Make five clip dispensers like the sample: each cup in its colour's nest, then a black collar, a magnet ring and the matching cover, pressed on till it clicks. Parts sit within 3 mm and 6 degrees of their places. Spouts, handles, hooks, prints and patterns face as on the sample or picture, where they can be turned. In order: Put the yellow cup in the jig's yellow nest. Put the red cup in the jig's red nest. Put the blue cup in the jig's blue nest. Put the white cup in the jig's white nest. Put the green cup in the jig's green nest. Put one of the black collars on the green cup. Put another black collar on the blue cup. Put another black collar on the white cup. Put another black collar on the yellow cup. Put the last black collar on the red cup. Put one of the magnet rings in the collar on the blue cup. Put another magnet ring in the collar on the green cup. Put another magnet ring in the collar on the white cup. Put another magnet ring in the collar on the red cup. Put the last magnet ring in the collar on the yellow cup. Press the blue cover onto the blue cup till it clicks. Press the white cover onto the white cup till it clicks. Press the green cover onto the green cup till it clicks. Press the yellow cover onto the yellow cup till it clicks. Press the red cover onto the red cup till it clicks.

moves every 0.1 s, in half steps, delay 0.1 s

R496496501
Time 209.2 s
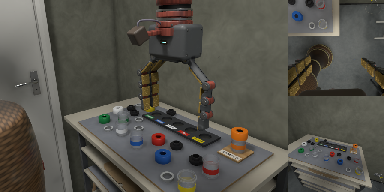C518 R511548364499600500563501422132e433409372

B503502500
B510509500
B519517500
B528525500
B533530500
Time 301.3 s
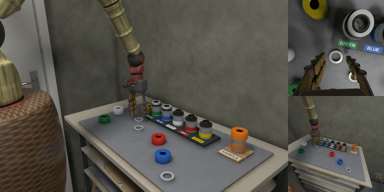C518 R486614532500600500577500436060e448459482

R501530496500500500476
R499530496
R500514500
hold
hold
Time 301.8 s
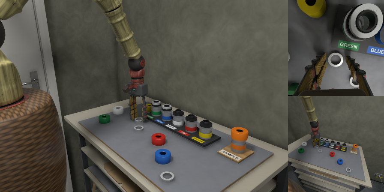C518 R486620532500600499577500436054e449464484

hold
hold
hold
R501498498500500500492
hold
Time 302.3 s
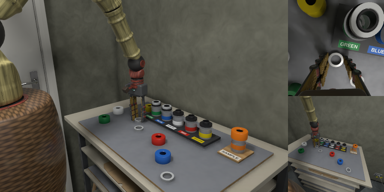C518 R486620532500600500577500436043e449464484

hold
R501476496
R502454494
R510426493
R518414487
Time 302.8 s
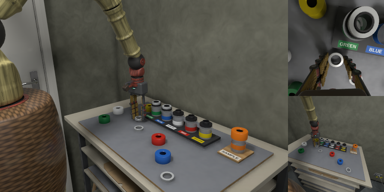C518 R486616532500600500577500436043e448461482

R537406479
R554414470
R572432460
R583450457500500500500
R590470453
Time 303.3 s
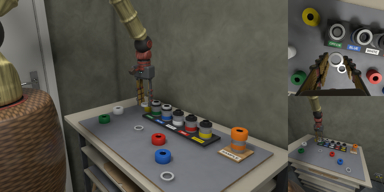C518 R497596526500600500577500436043e450448473

R595482452
R595492450
R593494452
R582500455
R569500462
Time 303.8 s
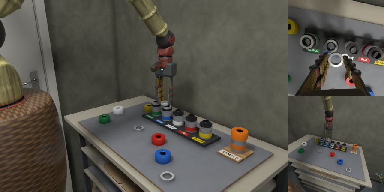C518 R521593516499600500577501437043e461451466

R550506471
R532508482
R515508490
R503504497
hold
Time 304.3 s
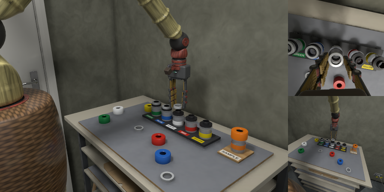C518 R533595510500600500577500436043e468456463

hold
R499496498
hold
hold
R499506498
R497514497
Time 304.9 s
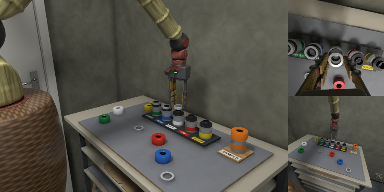C518 R533595510500600500577500436043e468456463

R497522497
R499522498500500500517
R499516498
R501508498
hold
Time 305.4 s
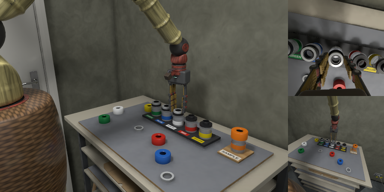C518 R533601510499600500577500436043e469460464

hold
hold
hold
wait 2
R494476498
R488456497
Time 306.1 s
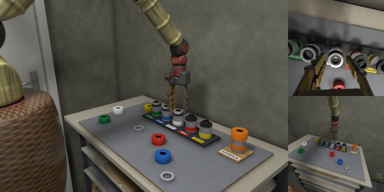C518 R533601510500600500577500436060e469460464

R463440498
R431450493
R406480494
R395518495
R393546496
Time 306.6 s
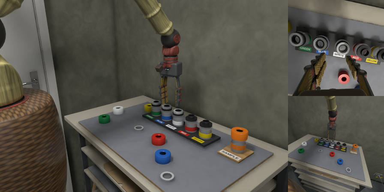C518 R522591509500600500577500436060e461448462

R399556496
R404560493
R407560492
R419552493
R435546494
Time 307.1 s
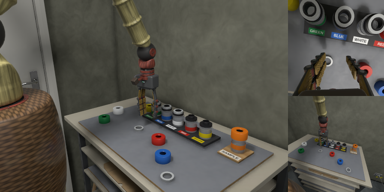C518 R496606508500600500577500436060e453448467

R459536497
R478526496
R492510498
R499500498
hold
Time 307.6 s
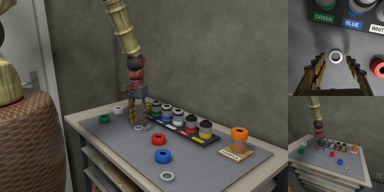C518 R486614507500600499577500436060e451452471

hold
R499514498
R501528498500500500476
R499530498
R501516498
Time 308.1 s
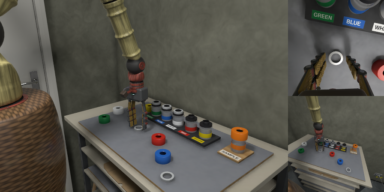C518 R486618507500600499577500436060e452455472

hold
hold
hold
hold
hold
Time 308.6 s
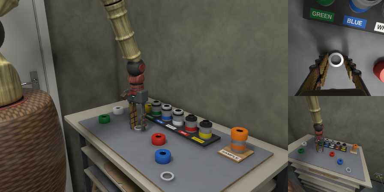C518 R486620507500600500577500436043e453456472

R501496498502500501492
hold
Re507504510
hold
hold
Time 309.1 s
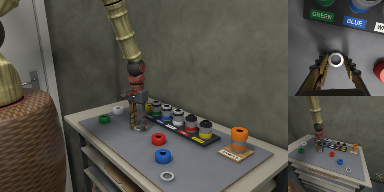C518 R486620507500600500577500436043e453456472

R507480496
R519462493
R543444487
R562440478
R584438476
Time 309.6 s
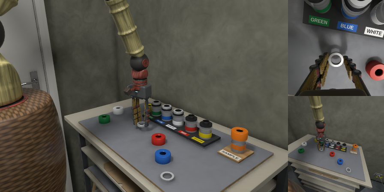C518 R492613506500600501577501436043e454452470

R591444474498500499500
R595448475
R595450475
R595452473
R596454471
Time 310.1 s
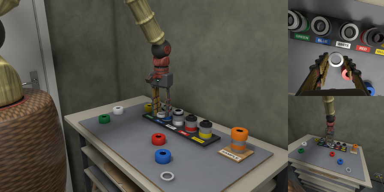C518 R516600501499600500577501437043e461448461

R598458472
R597464474
R588478475
R575490478
R550504485
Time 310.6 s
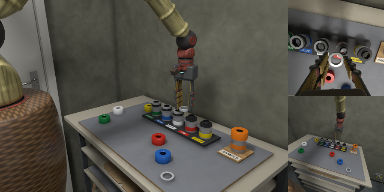C518 R540592495499600500577501437043e470452455

R527512491
R509512496
R501506498
hold
hold
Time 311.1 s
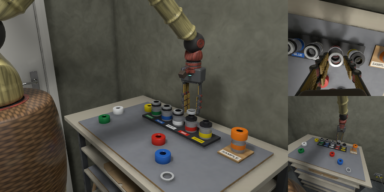C518 R545595493500600500577500437043e474457454

hold
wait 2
R498496501
R496496501
hold
hold
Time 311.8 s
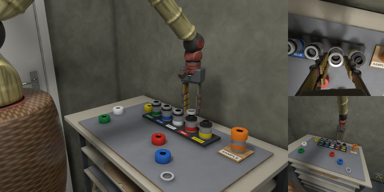C518 R545595494500600500577500436043e474457454

hold
R498506499
R498514499
R498522499
R498520499501500498517
R497516497
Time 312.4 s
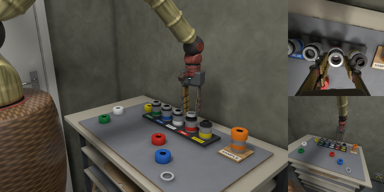C518 R545599494500600500577500436043e475459455

R497508497500500500500
hold
hold
hold
hold
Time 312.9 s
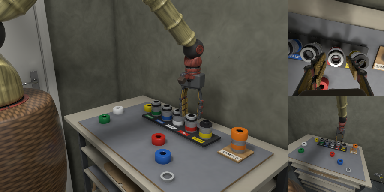C518 R545601494500600500577500436060e476461455

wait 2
R495478494
R491458487
R482448462
R467458432
R458482409
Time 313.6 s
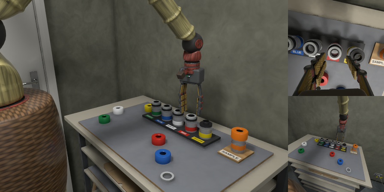C518 R543594489500600500577500436060e473455452

R455504402
R454522399
R455526402
R453526401
R453526401
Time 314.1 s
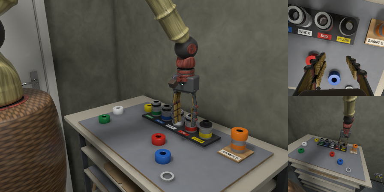C518 R532597464500600501577500436060e470445440

R453524401
R453526401
R453526401
R453526401
R453528403
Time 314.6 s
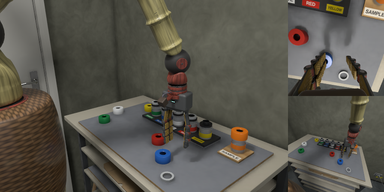C518 R522604439500600501577501436060e470443427

R454530406
R461528420
R468528437
R480524461
R487520480
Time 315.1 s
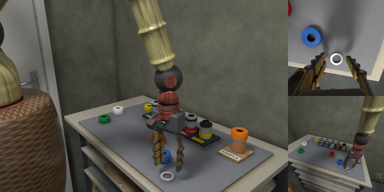C518 R513612419500600501577501436060e471445415

R493508494
hold
hold
hold
hold
R498514499
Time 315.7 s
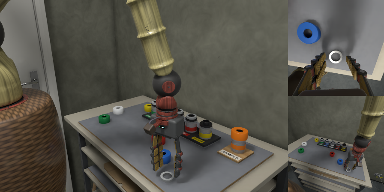C518 R512614417500600500577500436060e472447413

R498530501500500500476
R496532501
R500516500
hold
R494498500
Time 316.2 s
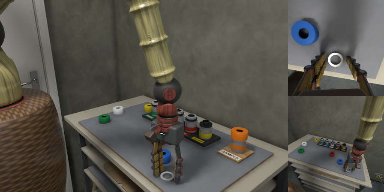C518 R512620417499600500577501436060e475452414

hold
hold
hold
hold
hold
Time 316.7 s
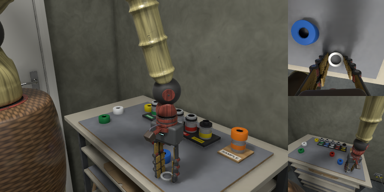C518 R512620417500600500577501436043e475452414

R503480505500500500492
R510460515
R527444537
R540440555
R552444571
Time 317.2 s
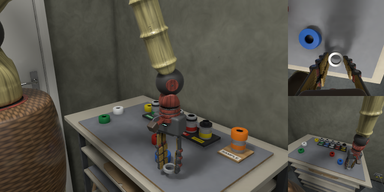C518 R515613422500600500577500436043e473448416

R558452579
R563460585
R563464585
R561466584
R561468584
